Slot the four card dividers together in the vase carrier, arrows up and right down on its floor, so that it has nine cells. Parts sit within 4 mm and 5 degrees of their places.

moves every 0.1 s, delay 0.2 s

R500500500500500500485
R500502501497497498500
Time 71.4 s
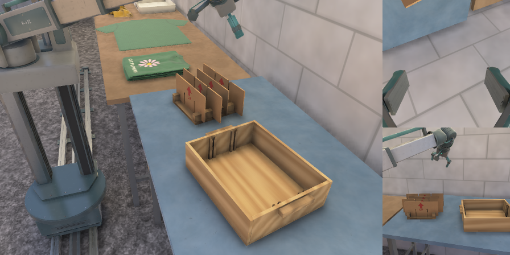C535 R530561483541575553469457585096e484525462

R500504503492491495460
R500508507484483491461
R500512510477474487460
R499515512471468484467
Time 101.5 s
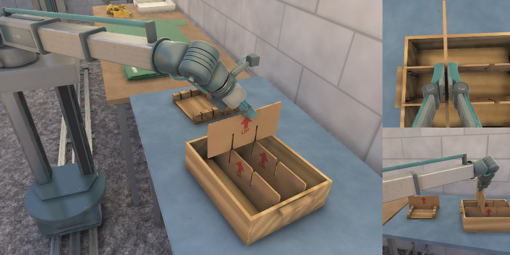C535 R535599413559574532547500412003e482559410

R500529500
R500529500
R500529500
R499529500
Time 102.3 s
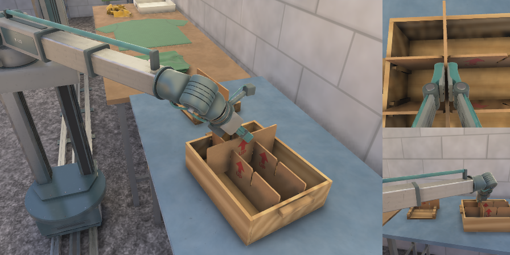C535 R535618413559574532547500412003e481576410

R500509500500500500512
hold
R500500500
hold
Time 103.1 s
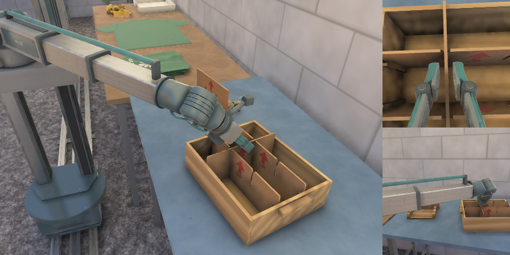C535 R535624413559574532547500412018e481582410

hold
R500490500500500500503
R500478500500500500508
R500460500
R499449503500501501512
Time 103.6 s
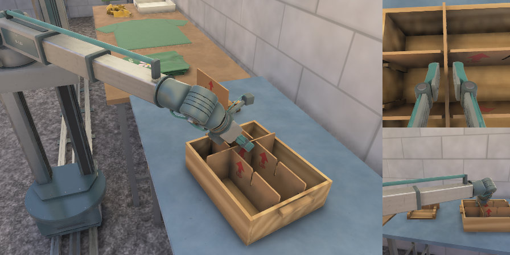C535 R535623413559574532547500412018e481581410

R497448515500506506500
R495455530500512511500
R492473546501519516500
R489490557501525518500
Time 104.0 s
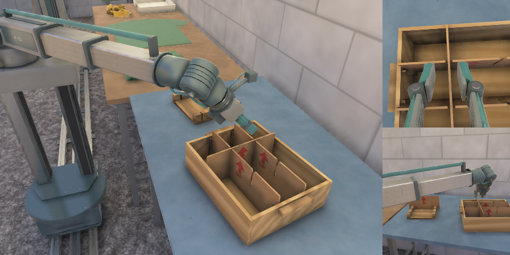C535 R535607415557576530544502410030e482567411

R488501563500529519500
R488505566498530518500
R488505566496531515500
R488505565495532512500
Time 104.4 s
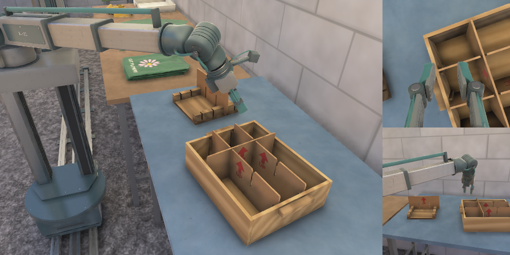C535 R531603434547587515516509402030e483557434

R488505565494532509500
R488505565493532506500
R488505566491532503500
R488505566490531500500
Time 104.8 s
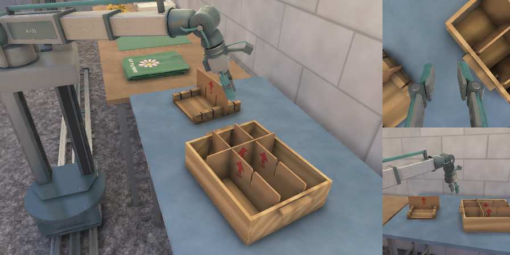C535 R527604457536593494478502402030e484555465

R489505566490531497500
R489505565489530494500
R489504565489529490500
R489504565489527487500
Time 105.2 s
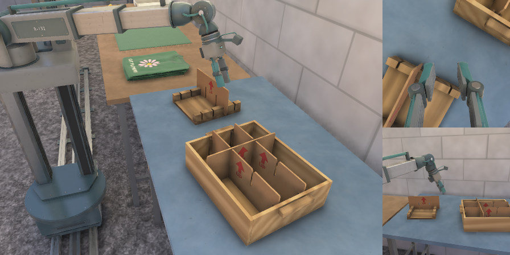C535 R523606479530591471444492417030e482557496

R489503564489524484500
R490503560490522483500
R492503548492517485500
R494502535494512488500
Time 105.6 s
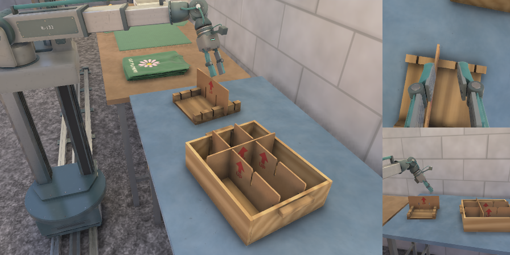C535 R520607501531581450421493439030e478562526

R497501520
R499501509498503497500
hold
hold
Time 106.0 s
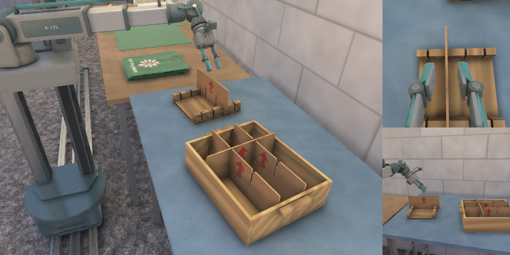C535 R518608513533573441413500451030e474568543

hold
R499509500
R499518500
R499528499
R500532500
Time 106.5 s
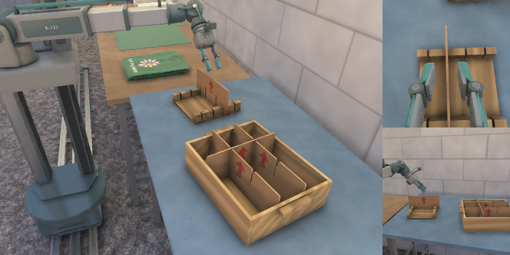C535 R518609513533573440413500452030e474569544

R500531500
R500525500501500500470
R500517500
R500509500
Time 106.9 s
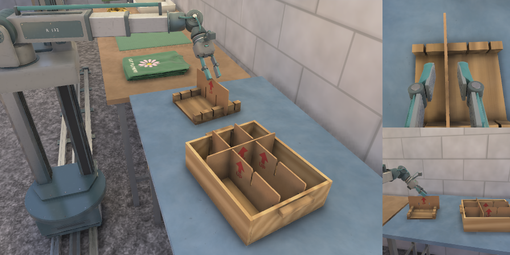C535 R518619513533573440413500452030e474577544

R500504500500500500500
hold
hold
hold
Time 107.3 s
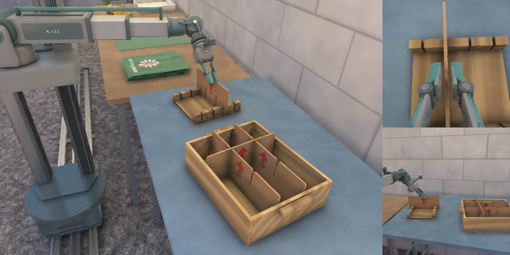C535 R518623513533573440412500452006e474581544

hold
hold
R500490500
R500477500
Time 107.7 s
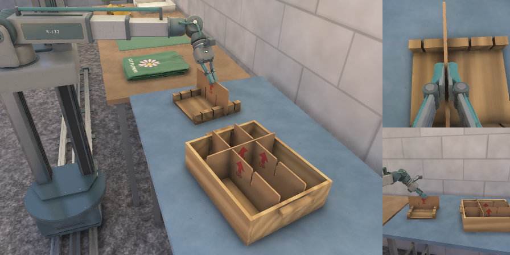C535 R518623513533573440412500452003e474581544

R500459500
R500445500
R500436498500499500500
R502434494500498500500
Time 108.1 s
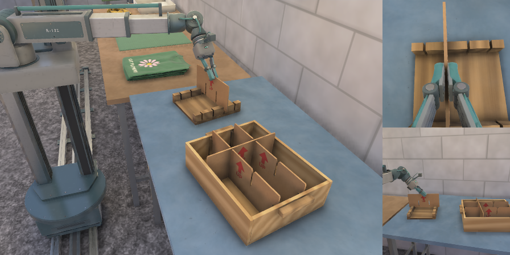C535 R518617513533573440412500452003e474575544

R506444479500492500500
R510458461499486500500
R514476445499481500500
R516488438500478499500
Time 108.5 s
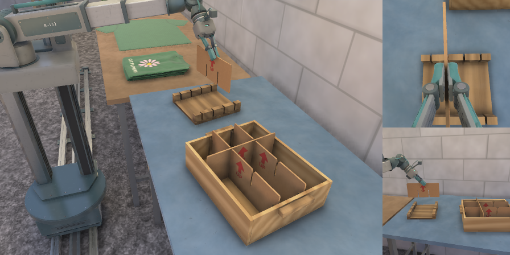C535 R518595511535574442414500449003e474557542

R516497435500476499500
R516499434500476499500
R516499434499476499500
R516499434499476500500
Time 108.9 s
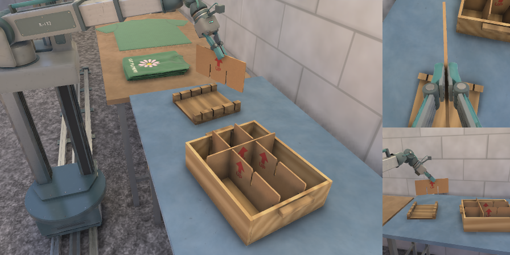C535 R523589491548574452429500430003e471552520

R516499434499475500500
R516499434500475500500
R516499434500476500500
R516499434500476500500
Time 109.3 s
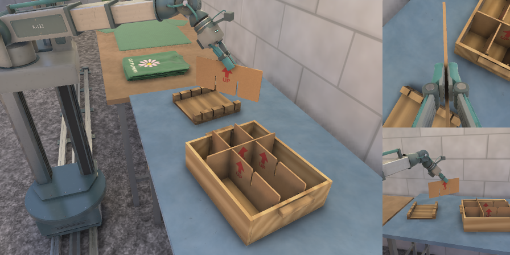C535 R529589469559573467452500413003e471552493

R516500434500476499500
R516500434500475499500
R516499435499475499500
R516499435499475500500
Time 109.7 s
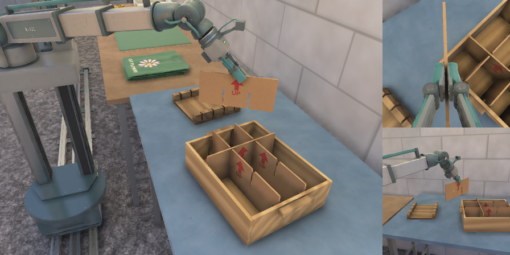C535 R534589446566573485478500402003e474551464

R515499435499476500500
R515499434500476500500
R515499434500476500500
R515499434500476500500
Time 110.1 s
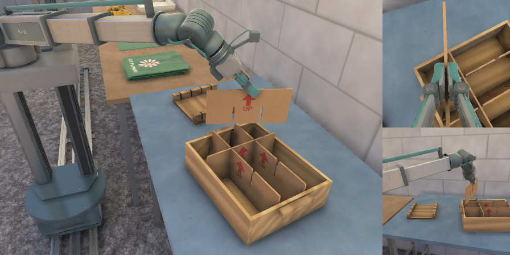C535 R540589424568573505507500400003e480551434

R515502436500476500500
R513505442500478500500
R509512459500485500500
R505517477500492500500
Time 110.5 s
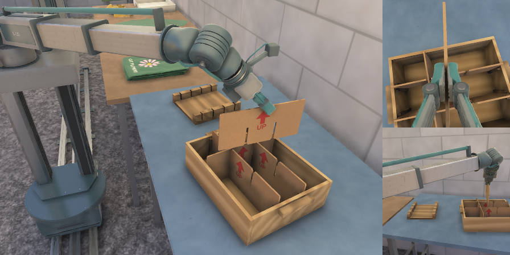C535 R545589402564573523534500406003e488550403

R502515493
hold
hold
hold
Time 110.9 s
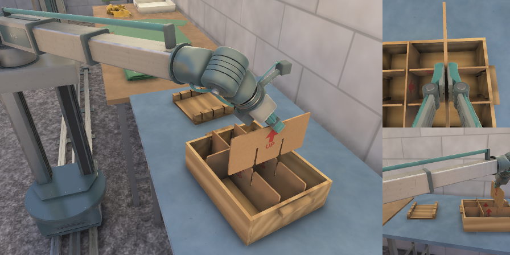C535 R547593391560573532547500412003e494554388

hold
R500506500
R501512500
R501518500
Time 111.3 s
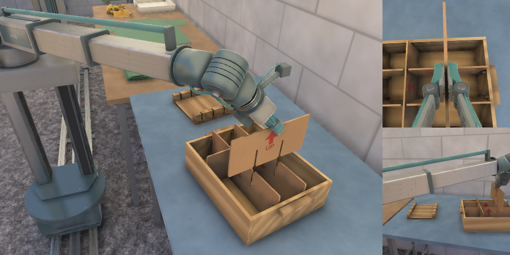C535 R547594391560573532547500412003e494555388

R501521500
R500524500
R500526500
R500528500
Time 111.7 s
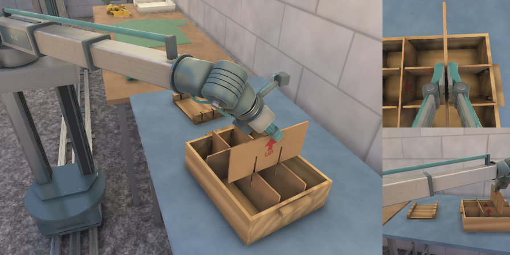C535 R547600391560573532547500412003e494560388

R500529500
R499529500
R499529500
R500529500
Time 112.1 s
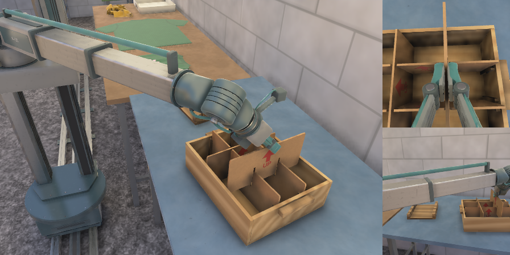C535 R547610391560573532547500412003e494568388

R500528500
R500525500
R500523500
R500516500
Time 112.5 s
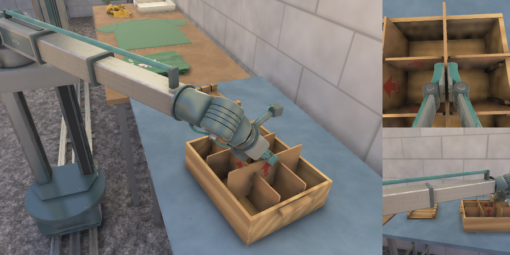C535 R547619391560573532547500412003e494577388

R500509500500500499512
hold
R500500500
hold
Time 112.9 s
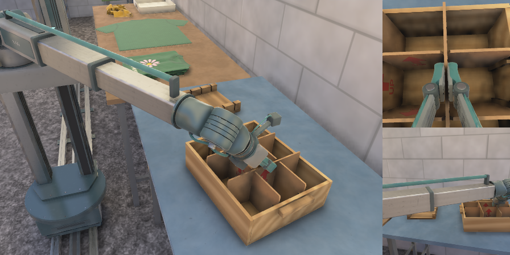C535 R547625391561573532547500412004e494582389

R500499500
hold
hold
hold
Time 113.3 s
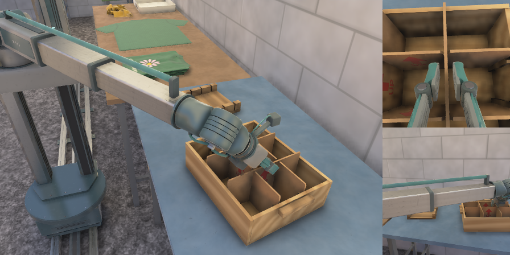C535 R547624391561573532547500412018e493583388

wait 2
R500493500500500500507
R500484500500500500523
R499470499
R496460498500500500540
R491453495500500500532
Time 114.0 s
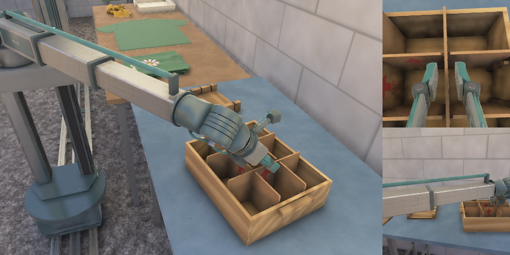C535 R547621391561573532547500412029e493581389

R485452492500500500540
R481453490
R480459490500500500520
R484468492
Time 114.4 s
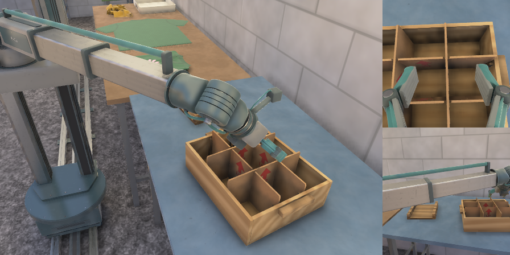C535 R544606389561573532547500412082e491568387

R489478494
R494487496
hold
hold
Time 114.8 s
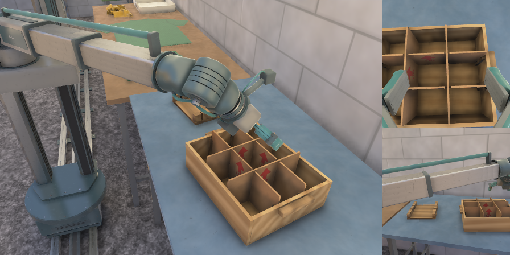C535 R539595387561573532547500412096e486557385

hold
hold
hold
hold
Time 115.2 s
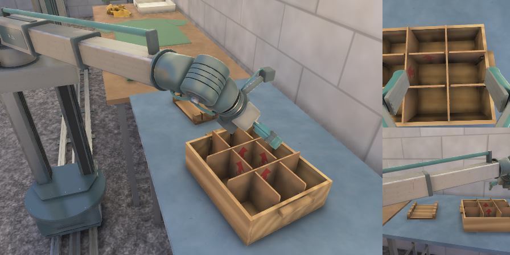C535 R538594386561573532547500412096e485555384

hold
hold
hold
hold
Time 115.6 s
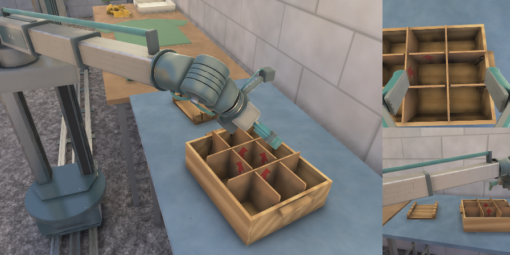C535 R538594386561573532547500412096e485556384

done
